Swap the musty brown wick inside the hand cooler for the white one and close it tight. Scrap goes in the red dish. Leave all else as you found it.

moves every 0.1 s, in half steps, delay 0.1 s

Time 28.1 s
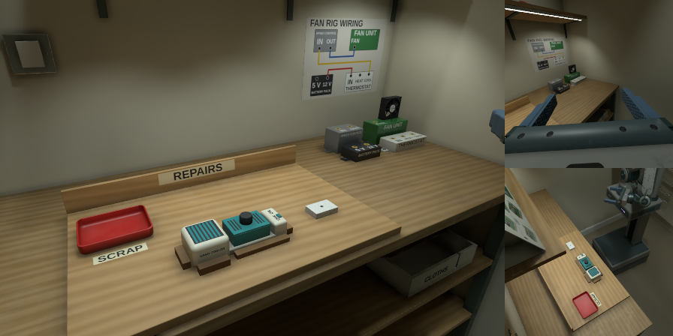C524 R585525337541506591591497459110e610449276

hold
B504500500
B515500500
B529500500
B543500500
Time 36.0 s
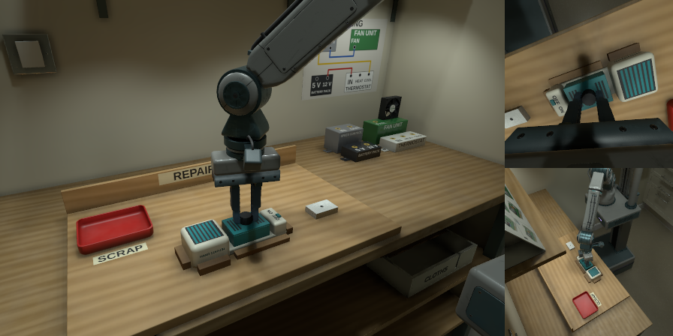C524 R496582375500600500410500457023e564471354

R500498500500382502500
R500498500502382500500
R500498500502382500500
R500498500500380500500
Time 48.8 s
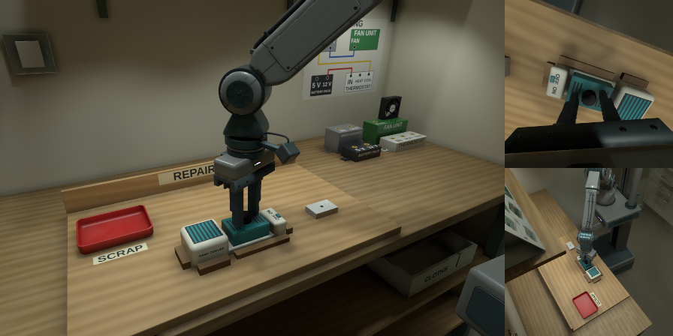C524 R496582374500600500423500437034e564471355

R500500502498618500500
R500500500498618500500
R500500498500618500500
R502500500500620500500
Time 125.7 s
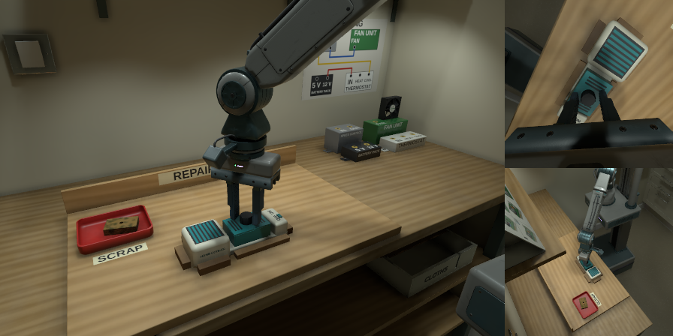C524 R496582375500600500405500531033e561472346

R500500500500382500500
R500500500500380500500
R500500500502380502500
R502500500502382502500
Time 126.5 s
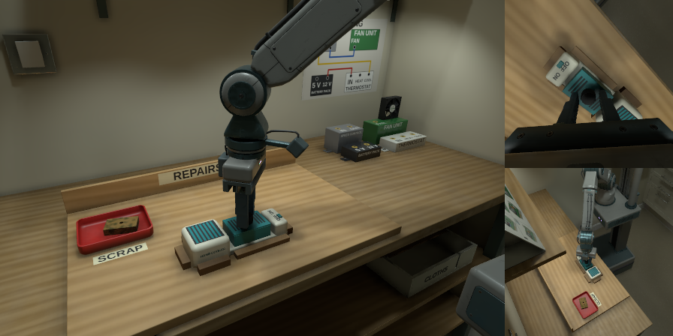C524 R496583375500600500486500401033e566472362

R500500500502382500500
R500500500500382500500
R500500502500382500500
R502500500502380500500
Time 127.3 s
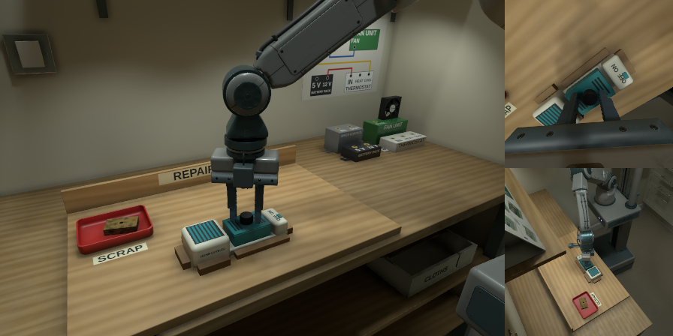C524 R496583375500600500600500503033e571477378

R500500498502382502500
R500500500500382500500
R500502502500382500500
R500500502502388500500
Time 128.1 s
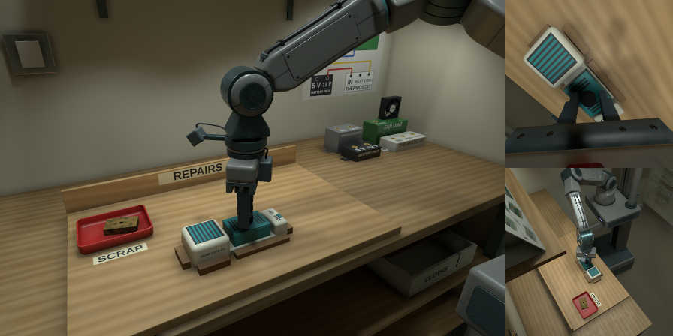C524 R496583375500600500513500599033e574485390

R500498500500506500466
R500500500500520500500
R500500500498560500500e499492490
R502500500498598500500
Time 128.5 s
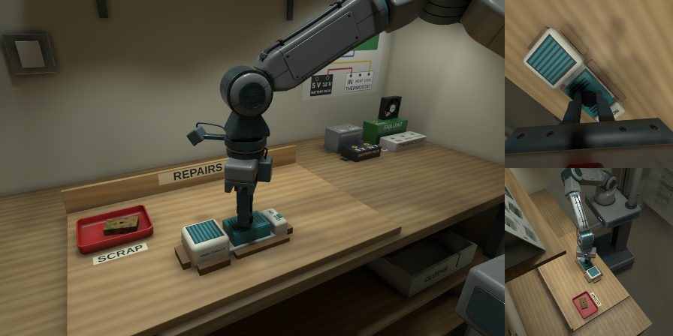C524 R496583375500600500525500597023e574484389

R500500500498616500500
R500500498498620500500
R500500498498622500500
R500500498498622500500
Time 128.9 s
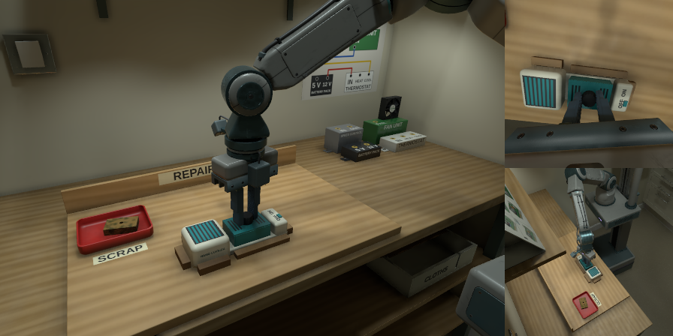C524 R496583375500600500589500546023e572479381

R500500498498620500500
R500500498498620500500
R500500498498620500500
R498500498498622500500
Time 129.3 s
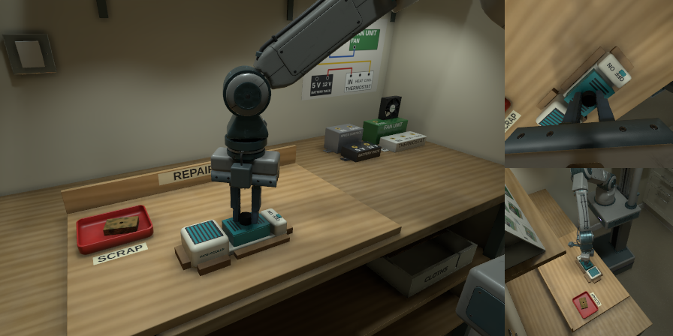C524 R497583375500600500592500460023e570475374

R498498498498622500500
R496498500498620500500
R496500500500620502500
R496500498500620502500
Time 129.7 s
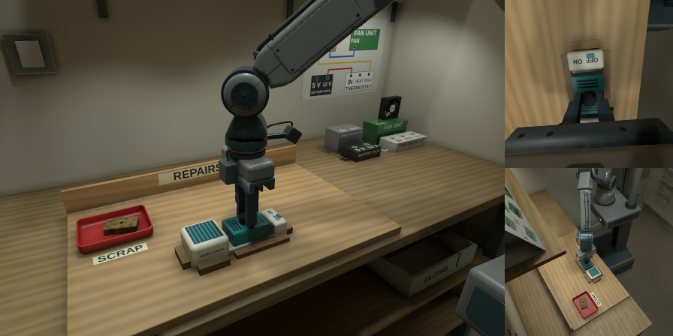C524 R497583375501600499527499404023e567473365

R496498498500620502500
R496498498498622502500
R496498500498622502500
R498500500498620502500
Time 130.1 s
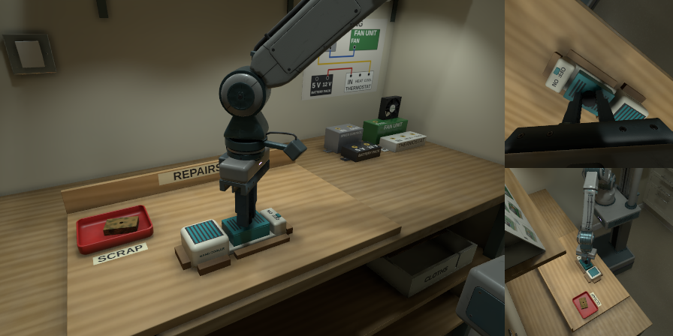C524 R497583375500600500442500419023e565472357

R498500500500620502500
R500500500500620500500
R500500500498622500500
R500500500498622502500
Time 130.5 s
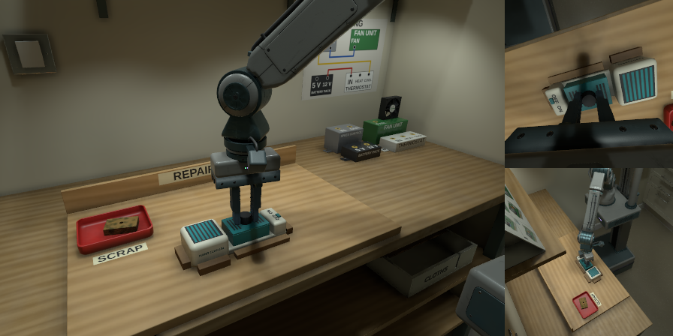C524 R496583374501600500400501493023e562472349

R500498500498620502500
R502498500498616502500
R502498502500592500500
R502500500500566500500
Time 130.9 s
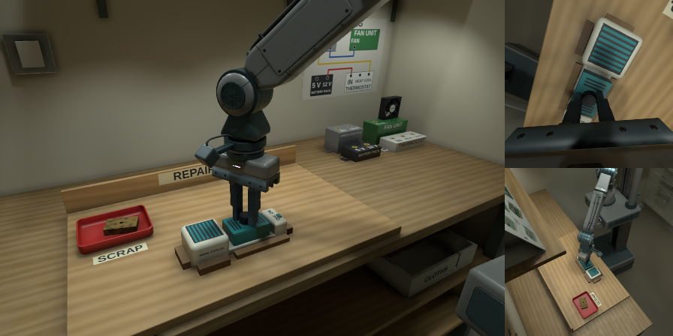C524 R496583374500600500429500570023e560473342

R500500500500552500500
R500498500500552500500
R500498500500552500500
R502498500500550500500
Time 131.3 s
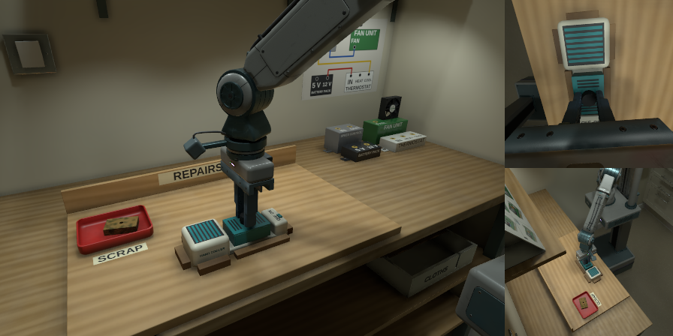C524 R496583375500600500462500592023e559474338

R502498500500550500500
R502500500500550500500
R500500500500552500500
R502500500500552500500
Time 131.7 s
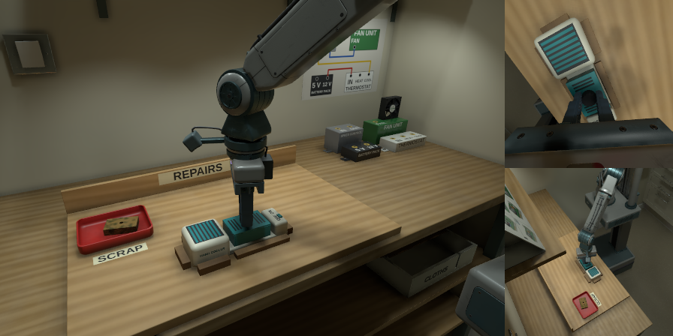C524 R496583375500600500496500600022e558475335

R502500500500552500500
R502500498500548500500
R500500498500532500500
hold
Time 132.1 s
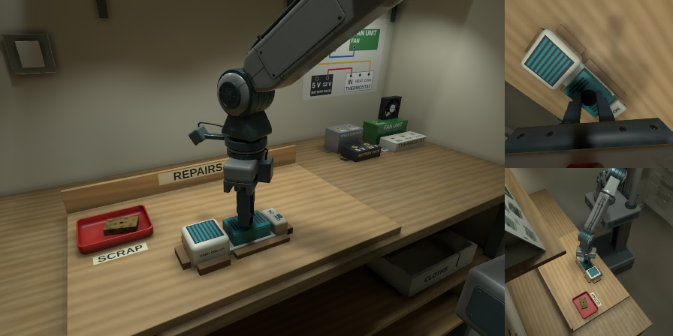C524 R496583375500600500527500596023e557476333

hold
R500500498498500500540
R500500498498500500540
R500500500500500500535
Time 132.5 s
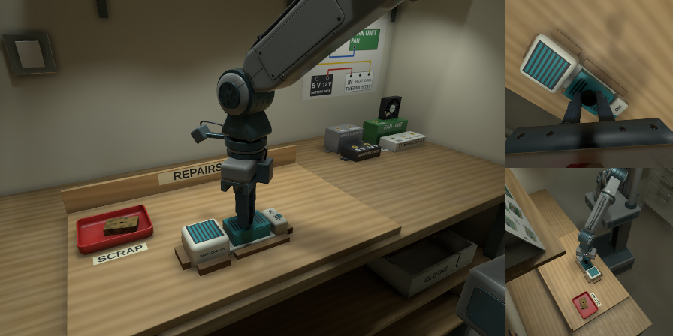C524 R496583375500600500533500595035e557476332

hold
hold
hold
R502496500
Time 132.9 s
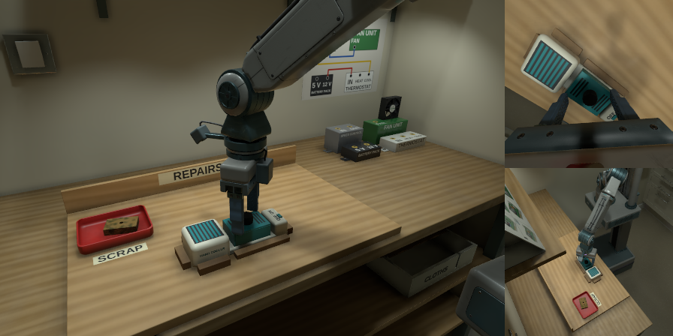C524 R496583374500600500533500595070e557476332

R502480500
R502462500500500502500
R502450500505500514500
R504446500510500525500
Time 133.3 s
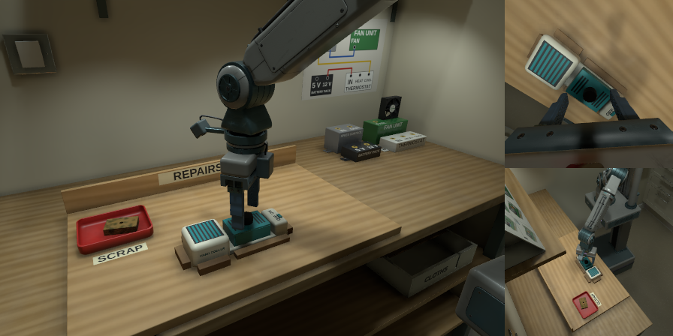C524 R496577374498600500533500595070e560472331

R510450497510498533500
R514456497512498537500
R516460497512498537500
R518462493512498537500
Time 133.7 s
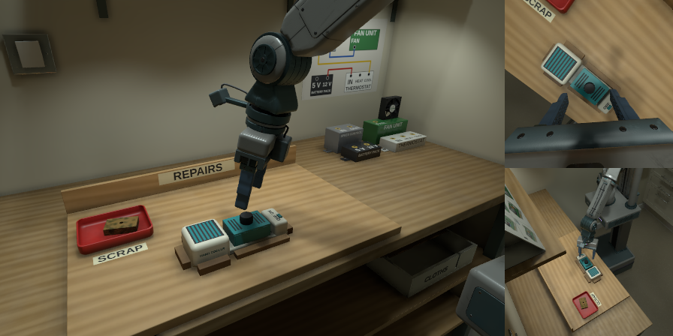C524 R498569374477597507532500595070e571461330

R518460493512498537500
R520460495510498535500
R520462497510500529500
R518468499507500522500
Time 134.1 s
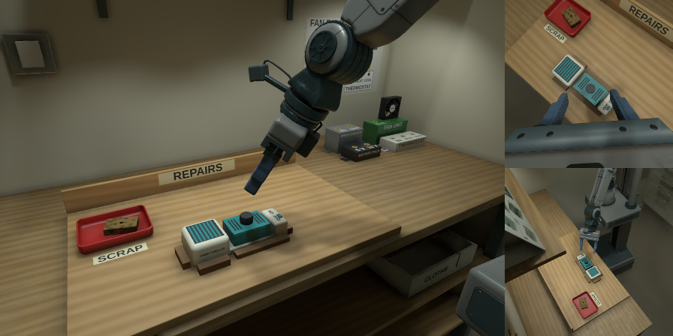C524 R502560373452586515530500595070e587450334

R508480495
hold
R498500498
hold
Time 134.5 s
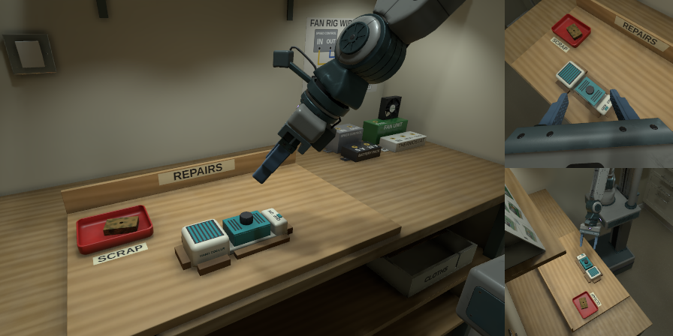C524 R504556372444581518530500595070e595447338

hold
hold
hold
hold
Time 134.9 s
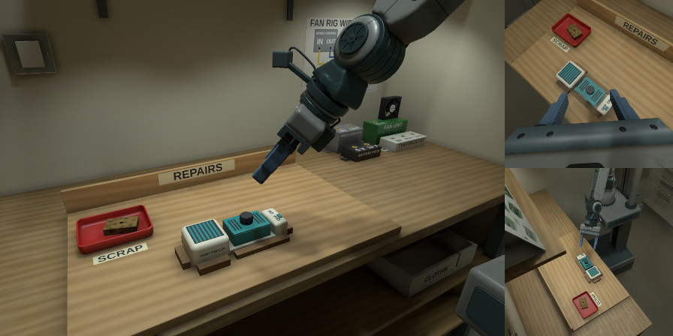C524 R504556372444581518530500595070e595447339

hold
hold
hold
hold
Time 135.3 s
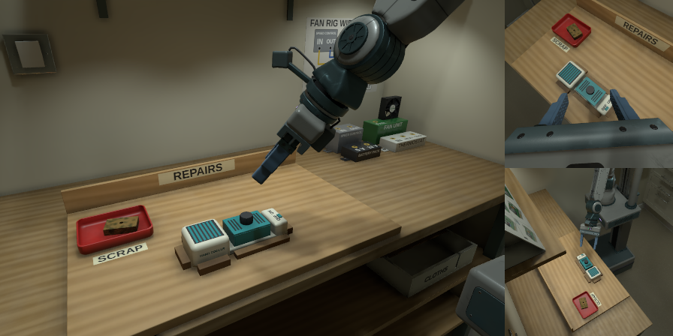C524 R504556372444581518530500595070e595447338

hold
hold
hold
hold
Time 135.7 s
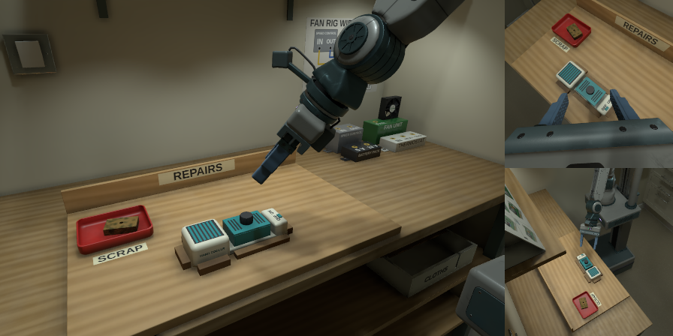C524 R504556372444581518530500595070e595447338

done
